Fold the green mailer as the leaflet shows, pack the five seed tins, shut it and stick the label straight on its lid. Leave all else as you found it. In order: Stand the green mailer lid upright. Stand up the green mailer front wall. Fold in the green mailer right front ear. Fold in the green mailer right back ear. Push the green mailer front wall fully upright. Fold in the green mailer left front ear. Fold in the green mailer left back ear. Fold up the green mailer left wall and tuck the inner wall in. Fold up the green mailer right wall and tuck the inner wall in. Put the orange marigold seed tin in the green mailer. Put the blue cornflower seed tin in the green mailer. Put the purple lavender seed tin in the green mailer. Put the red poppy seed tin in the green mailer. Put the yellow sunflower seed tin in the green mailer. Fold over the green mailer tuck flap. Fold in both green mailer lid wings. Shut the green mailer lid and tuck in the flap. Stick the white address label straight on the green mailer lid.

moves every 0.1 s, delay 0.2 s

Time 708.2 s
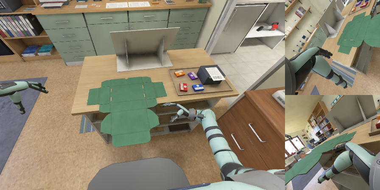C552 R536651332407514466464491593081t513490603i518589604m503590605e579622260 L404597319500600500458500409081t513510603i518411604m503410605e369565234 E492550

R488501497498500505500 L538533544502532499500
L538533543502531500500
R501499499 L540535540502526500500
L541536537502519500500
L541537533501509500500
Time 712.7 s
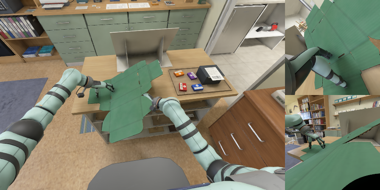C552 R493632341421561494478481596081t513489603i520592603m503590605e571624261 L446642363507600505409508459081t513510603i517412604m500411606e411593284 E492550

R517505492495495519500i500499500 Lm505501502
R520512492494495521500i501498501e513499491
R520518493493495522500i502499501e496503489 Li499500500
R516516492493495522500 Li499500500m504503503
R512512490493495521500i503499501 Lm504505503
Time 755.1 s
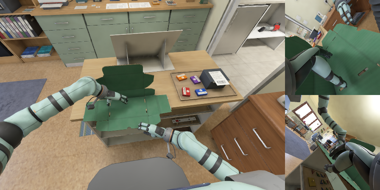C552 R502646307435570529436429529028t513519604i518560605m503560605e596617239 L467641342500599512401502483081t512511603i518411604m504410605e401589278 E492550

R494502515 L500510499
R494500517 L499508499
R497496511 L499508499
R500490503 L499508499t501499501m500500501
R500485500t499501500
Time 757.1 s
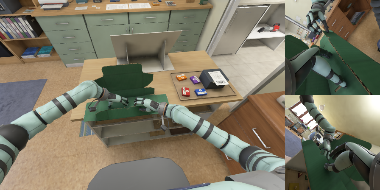C552 R497631334436571530436429530024t513523604i518560605m503560605e596612270 L468645343501599513401503484081t512512603i518411604m503409605e402591278 E492550

R499505507
R499503504t496499500
Rt496498500 Lt503496501m503503501
Rt496497500
Rt496496500
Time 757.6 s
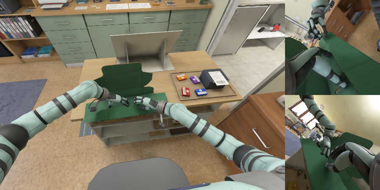C552 R496634337436571530436429529023t513524604i518560605m503560605e593613271 L468645343501599513401503484081t513512603i517411604m504409605e402591278 E492550

R500500500t496495500 Lt503495502m503504501
R501496496t496495501 Lm502504501
R502493490t497494501
R502492486 Lm502505502
R502493483t498495501 Lt503494502i501500500
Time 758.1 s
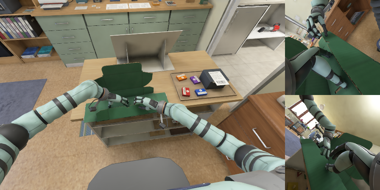C552 R497632335436570530436429529026t511521604i518560605m503560605e595612270 L468645343501599513401503484081t513512603i517411604m504409605e402591278 E492550

R502495481
R502498480t499497500
R502501481t500499500 Lm502506502
R504502482t501501500 Lt502493502
R517498480499498497500t502502500
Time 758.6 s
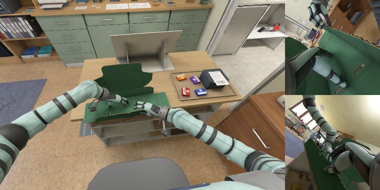C552 R498630325436571530436429529031t510516605i518560605m503560605e600612263 L468645343501599513401503484081t513512603i518411604m504409605e402591278 E492550

R530494479498494493500t502503500
R536498486496488486500 Lm501507502
R537505494494482479500
R536510500493480476500e524456537 Lt503492502
R533512503493481477500e512466531 Li499500500m502507502
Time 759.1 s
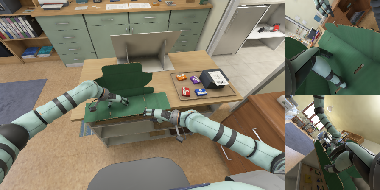C552 R514631316448584517419445520028t512519605i518560605m503560605e615598267 L467645343501599513401503484081t513512603i518411604m503409605e402591278 E492550

R528515507495488485500 Lm502507502
R522516510 Lm502508502
R513510507
R504503502 Lt502491503
Lt502490503
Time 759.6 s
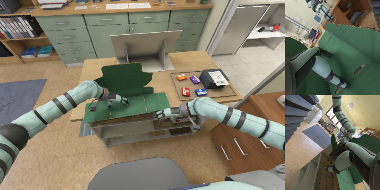C552 R528639319465594503407465508028t512519605i518560605m503560605e619589273 L468645343501599513401503484081t513512603i517411604m504409605e402591278 E492550

Li501500500
Lt502490502m501509502
hold
R499499501 Lt502489503
Lt502489503
Lt502490503i500499500
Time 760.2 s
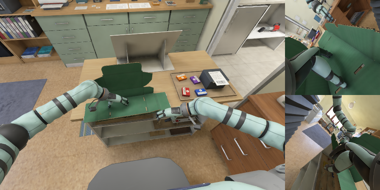C552 R528639319466594503406466508028t512519605i518560605m503560605e618589273 L468645343501599513401503484081t513512603i518411604m504409605e402591278 E492550

R499499500 Lt502491502m501510502
hold
Lt502492502
Lt502492501
Lt502493501
Lt502494501m501510502
R499499505500499500500
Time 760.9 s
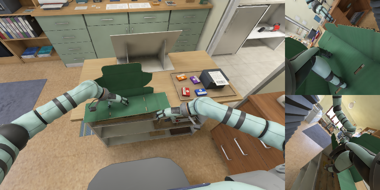C552 R527639319466594503406466508028t512519605i518560605m503560605e618590274 L468645343500599513401502484081t513511603i518410604m503409605e402591278 E492550

R497501527500496500500 Lm502511502
R493502548500494500500
R488498543 Lm502512501
R483493528
R479493516
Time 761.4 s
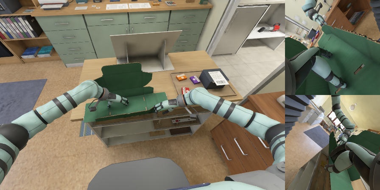C552 R524640334465594500406465502028t512519605i518560605m504559605e609592284 L468645343500599513401503484081t513512602i518410604m504410605e402591278 E492550

R475495509 Lt501494501
R473498502 Li500501500m501512502
R474499496
R478499491
R482499488 Lm501512503
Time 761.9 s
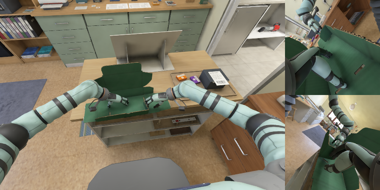C552 R512638338466594501406466502027t512519605i518559605m503559605e601594291 L468645343500599513401502484081t513512602i518411604m504410604e402591278 E492550

R486501487
R491502489 Lt501495501
R495501493500499500500i500502500
hold
R504498506 Lm502513502
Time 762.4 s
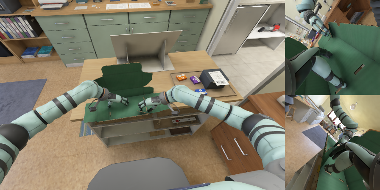C552 R506639332466594501406466502028t512519605i518559605m503559605e600595291 L468645343501599513401503484081t513511602i518411604m503410605e402591278 E492550

R510496513i500501501
R516497515
R520498513
R522499507i500499500
R524499506
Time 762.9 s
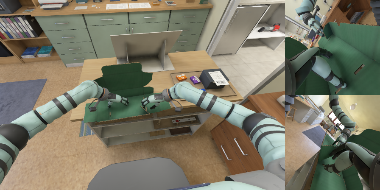C552 R512638338466594501406466501028t512519605i517561606m503559605e601594291 L468645343501599513401503484081t513511602i518411604m504410605e402591278 E492550

R528500522
R530501541
R530502551
R525502554
R506504554 L498505498m501514502
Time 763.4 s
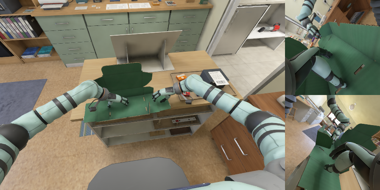C552 R528639354465594500406465501028t512519605i517560606m503559605e599592295 L468645343501599513401503484081t513511602i518411604m503410605e402591278 E492550

R486505550 L498501498
R472504528 L498497498
R468502505 L498495498
R480499495 Lt500501500m501505500
R495497492 Lt499503500m500497499
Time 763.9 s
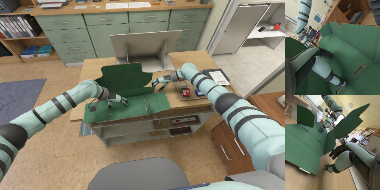C552 R521642371465594500406465501028t512519605i517560606m503559605e578589307 L468644341500599512401502484078t514507603i518411604m504421607e402590276 E492550

R502497491501502500500e512502496 L501497498t499504500m499490499
R503499492500502500500 Lm499489499
R503499493500502500500 Lm499492499
R502499493500502500500
R502499492500502500500
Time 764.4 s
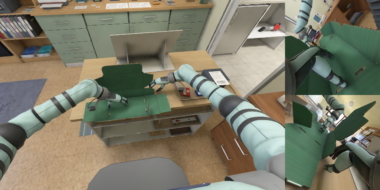C552 R520641369466594502406466504028t512519605i517560606m503559605e584590304 L467643341500599512401502484081t513511603i518411604m504412606e401589277 E492550

R502498492500502500500 L500499499
L501501499500499500500
L501503499500498500500
L500506499
L500509499
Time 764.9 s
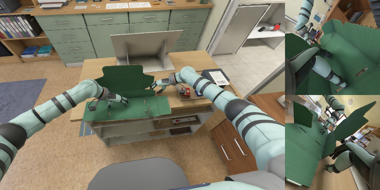C552 R521641366466594503406466506028t512519605i517560606m503559605e587591302 L468644342499599512402502483081t513511603i518411604m503411605e402590277 E492550

L499508499
L499508499
Lt501498501
hold
Lt502498501
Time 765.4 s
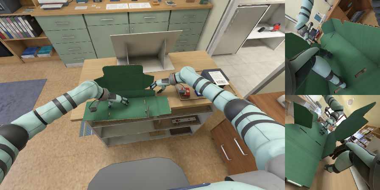C552 R521641367466594503406466506028t512519605i517560606m503559605e587591303 L468645342501599513402503482081t512512603i518411604m503411604e402591278 E492550

hold
R500499496500501500500 Lt502497501m501499502
R502499489500503500500
R503499483503504501500
R502498479510502502500i500500499 Lt502497501
R500497477515500502500
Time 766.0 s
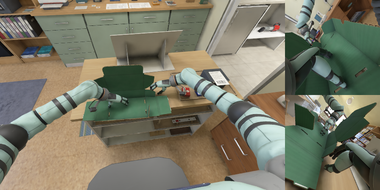C552 R522641363466594506407466509028t512519605i517560606m503559605e593592299 L468644343501599513402503482081t512511603i518411604m504410605e402591278 E492550

R496497476517499502500 Lm500499501
R491497477517499502500i501500500e515509477 Lt502496501
R486498480515500501500
R481498484513500501500
R478499489511500502500
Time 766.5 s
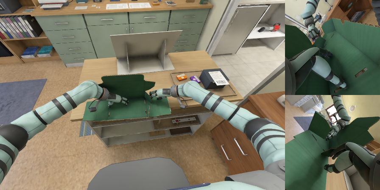C552 R518640352463587533408462499027t512519605i518559605m503559605e603597286 L468645343501599513402503482081t512511603i518411604m504410605e402591278 E492550

R477499494507500501500
R477499498 Lm500499501
R478500503 Lt503496501
R481500507m500502501
R485501508 Lt503495501
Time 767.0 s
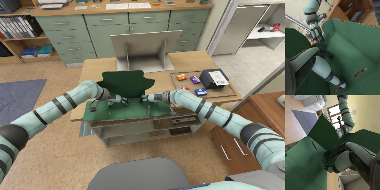C552 R506640349462582543408461494027t512519605i518559605m503559605e598601287 L468645343501599513402503482081t512511603i518411604m504410605e402591278 E492550

R489501509 Lt503495501
R493500508 Lt503495501
R497500506 L501508499
R502499500 Lt503496500m499501501
R509497493
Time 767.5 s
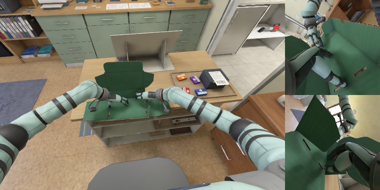C552 R501641353462582542408461494028t512519605i518559605m503560605e592602290 L468645343501599513402503483081t513510603i518411604m504409605e402591278 E492550

R516497489
R522497489 Lt504496501m499502501
R524498493 Lt503495501
R524499499499499500500 Lm499503501
R523500505496499500500m500499500
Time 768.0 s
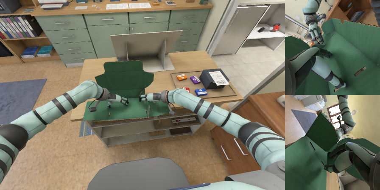C552 R510639349462582543408461494028t512519605i518559605m503560606e600601285 L468645343501599513402503483081t513511602i518411604m504409605e402591278 E492550

R522500509493500500500
R526492503489502500500
R533480488484505502500
R535474477480509505500 Lm499503502
R531478471478513508500 Lm499504502
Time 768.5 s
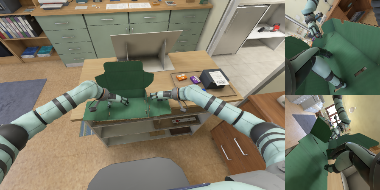C552 R525636348463588529409460504028t512519605i518559605m503559606e610594283 L468645343501599513402503483081t513511602i518411604m504409605e402591278 E492550

R521487476482512507500
R509494489491506504500
hold
Lt504495501
Lm500505502
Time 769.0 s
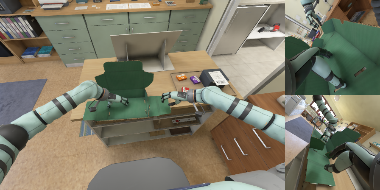C552 R534629339458590514415456528028t512519605i518559605m503559606e620586276 L468645343501599513402503483081t512511602i518411604m503409605e402591278 E492550

hold
hold
R501500500 Lm499505502
hold
Lm499506502
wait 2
